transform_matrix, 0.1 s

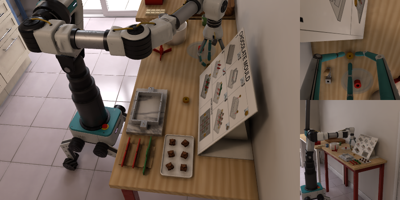R 675 96 34, 0 0 -100, -94 34 0, 40, tips 0 -26 199, 22 13 199, -23 13 199. Base. Camera 723 -892 847, -24 63 -74, 96 26 -8
matrix: -0.336 -0.942 -0.001 0.675 -0.942 0.336 -0.003 0.096 0.003 0.000 -1.000 0.034; gripper: 0.040; thumb: 0.000 -0.026 0.199; index: 0.022 0.013 0.199; middle: -0.023 0.013 0.199
base: 0.000 0.000 0.000

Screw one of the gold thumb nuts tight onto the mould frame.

matrix: -0.336 -0.942 0.004 0.676 -0.942 0.336 0.001 0.096 -0.002 -0.003 -1.000 0.019; gripper: 0.039; thumb: 0.000 -0.026 0.200; index: 0.022 0.013 0.200; middle: -0.023 0.013 0.200
